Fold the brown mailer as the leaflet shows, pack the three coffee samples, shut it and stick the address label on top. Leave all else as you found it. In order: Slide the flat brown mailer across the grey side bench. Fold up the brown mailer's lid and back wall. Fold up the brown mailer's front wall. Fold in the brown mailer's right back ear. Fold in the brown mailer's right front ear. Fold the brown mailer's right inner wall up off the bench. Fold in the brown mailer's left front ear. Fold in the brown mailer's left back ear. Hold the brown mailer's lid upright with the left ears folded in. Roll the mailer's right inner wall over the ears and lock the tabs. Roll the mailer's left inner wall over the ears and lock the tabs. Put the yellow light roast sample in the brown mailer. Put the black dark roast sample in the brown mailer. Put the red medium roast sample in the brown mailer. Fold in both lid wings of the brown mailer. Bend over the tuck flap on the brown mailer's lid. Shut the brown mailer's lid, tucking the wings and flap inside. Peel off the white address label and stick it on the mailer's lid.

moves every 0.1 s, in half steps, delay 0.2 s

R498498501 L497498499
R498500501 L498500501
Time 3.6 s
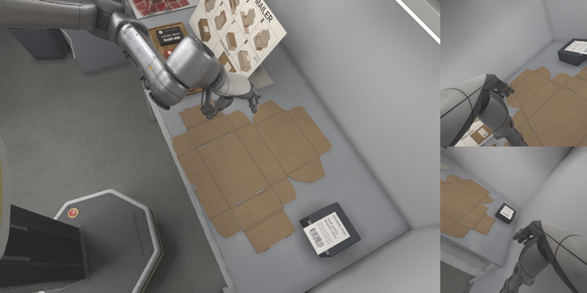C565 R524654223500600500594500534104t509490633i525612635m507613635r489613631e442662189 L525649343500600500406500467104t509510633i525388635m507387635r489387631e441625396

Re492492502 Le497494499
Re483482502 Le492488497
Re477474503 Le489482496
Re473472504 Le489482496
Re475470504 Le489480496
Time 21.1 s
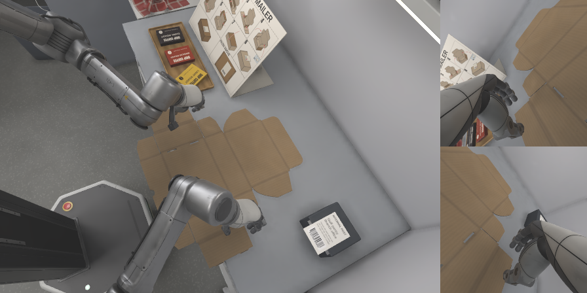C565 R533687275498594466593514535049t513518634i525583635m506583635r489584631e457651215 L491687367474594521413486453048t513481634i525417635m506417636r489416631e407641390

Rt512565483i503558480m500548498r497539497 L497498499
Rt514569471i502552475m499563483r494559483
Rt511552468i501529481m498550478r494550478
Rt506526479i500511491r496525485
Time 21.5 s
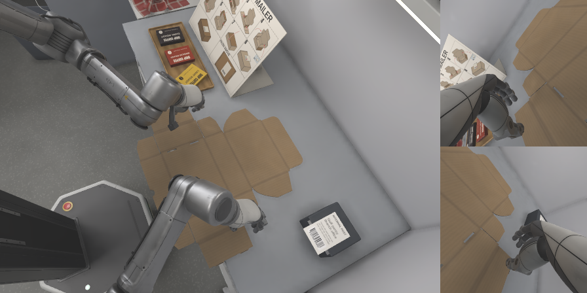C565 R533687275498594466593514535044t519554632i527619630m506609639r488601632e457651215 L491686367474594521413486453048t513481634i525417635m506417636r489416631e407641390

Rt502508493i501508492m499511490r498511491
Rt501502497m500507493r499507492
R492500502502500499500t500501499m500506495 L500498500497500499500t500498500i500501500m500502500r500501500
R464514518510498493500 L506500499487498493500t501495500i500504500m500506500r500505500
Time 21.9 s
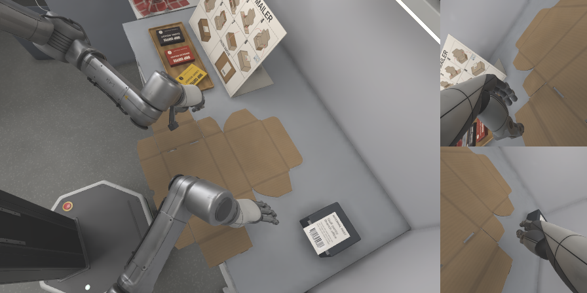C565 R533687275498594466593514535035t530604602i528651609m504659616r482651611e457651215 L491686367474594521413486453048t513481634i525417635m506417636r489416631e407641390

R434528533518496487500m500502498 L512500501475494486500t501492500i500508500m500509500r500508500
R416536538522496482500 L512498501469494482500t502490500i500510500m500510500r500510500
R412538539522496482500 L513498500469494482500t502489500i500511500m500510500r500511500
R414540539522494482500 L516500501469494482500t502490500i500511500m500506500r500511500e470502508
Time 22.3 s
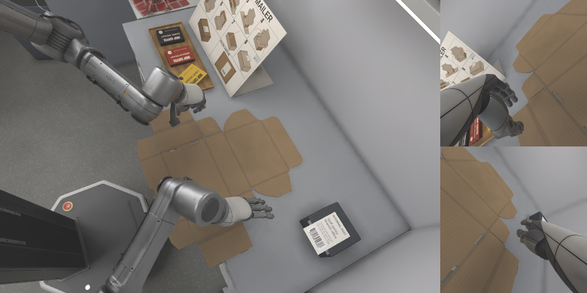C565 R526690279503596473593507537039t530604601i529655605m504665611r481656605e449653214 L494687366478597512413486452039t514477634i525421635m506423636r489421631e404642390

R417540539522494482500 L518502500469494482500t500497500i500504500m500506499r500504500e470502508
R419540538522496482500 L516500501470494481500t500497500i500504500m500504500r500504500e469504504
R419540538523496484500 L516502501470492479500i500501500m500501500
R417540539523494484500e421490495 L516502501468492480500t501489497i499507498m500502499
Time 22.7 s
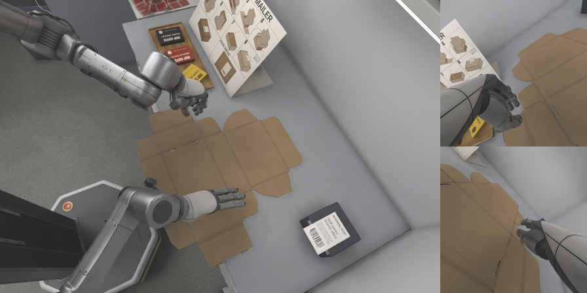C565 R508698288518598489591488540040t530605601i529655605m504666610r481656605e428655210 L498687365491599487413486452016t516465634i525434635m506433635r489433631e398643392

R417540539522494482500e428490498 L515502499469494482500t500499500i500501500m500501500
R416542538522494482500e446490496 L515502499470494481500t500495498i500502499m500502499
R420542536523494484500e470492493 L515504499470492481500t500490497i500505499m500504499
R449536523516496492500 L516504501469492482500t499502500i500499500m500500501
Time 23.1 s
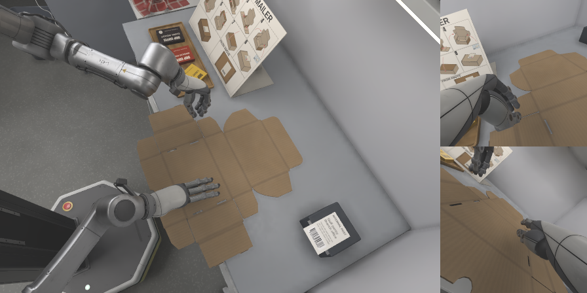C565 R492706297531595506587470539040t530605601i529655605m504666610r481656605e410653210 L502687365505593465414486451006t517459633i524438634m506436635r489435631e392644391

R483528506 L519506506469494482500t499498500i500501500m500501500
R499524498 L529516530468494480500t498508503i501496502m500498501
R501522497 L538524555468494480500
R500522500 L542528566470494481500i500498501
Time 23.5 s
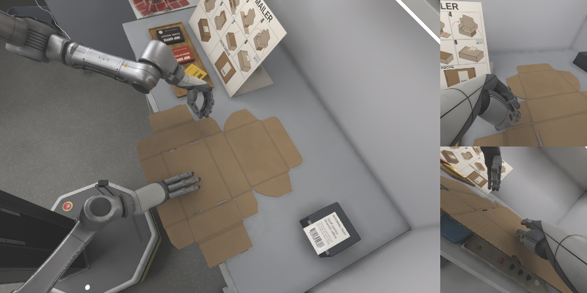C565 R481713303537591517583459537040t530605601i529655605m504666610r481656605e406652210 L507688365518581445414485450004t517458632i524438634m506437635r489435631e387645390

R500522500 L542528566470494481500
R499516498t499496505 L543528550470494481500
L544524534474494484500
Rt499495506m500498502 L530514521484494490500
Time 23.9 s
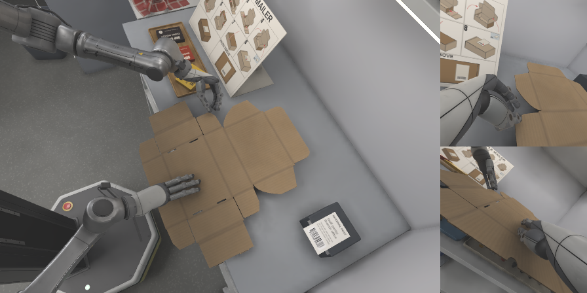C565 R481718303537591517583459537037t531607598i529655605m504666609r481656605e409653210 L516693376531562428414486451010t516463635i525436636m506436635r489435631e392640397

R499504498498498501500t498494507m500498503 L513504509
Rt498493508
Rm501497504
Rt498494507
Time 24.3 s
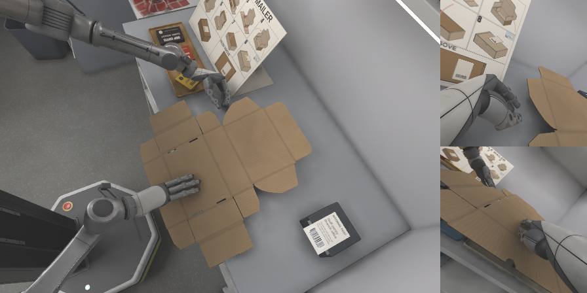C565 R481718303538591518583458537037t531608597i529655605m504667608r481656605e409653210 L523696381538549422415486450010t516463635i525436636m506436636r489435631e401635402

L499500498500500500500
R499504498m501497503 L505498488
L522498460
Rt498495507 L535498436
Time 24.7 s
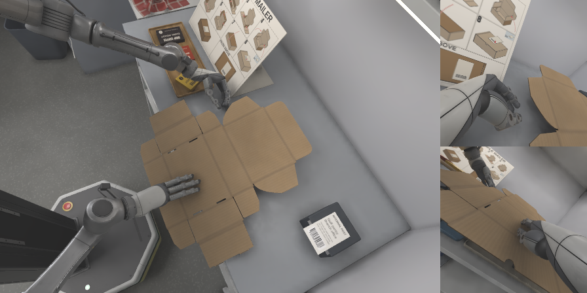C565 R481718303538591518583458537039t531606599i529655605m504667609r481656605e409653210 L523696381538550422415486449010t516463635i525436636m506436635r489435631e401635401

Rm502497503 L537498426
Rm502496504 L533498423
Rt498493508 L530498422
R499500498495500507500 L523500435
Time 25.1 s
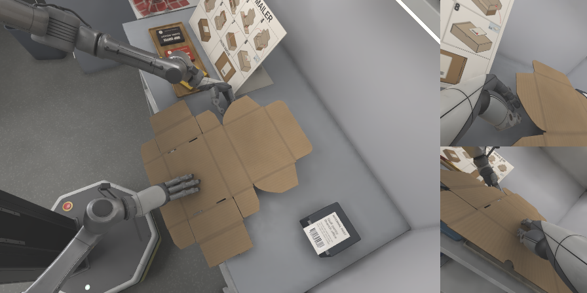C565 R481718303538591518583458537039t531606599i529655605m504667609r481656605e409653210 L529696370538550422415486450010t516463635i525436636m506436636r489435631e405639393

R498490496490500521500t498493507m502496505e493500508 L512498465
R496482497486500530500t499495505e501502506
R495482498483500533500t499495505e507504510
R496482497482500536500t500501499m502495507
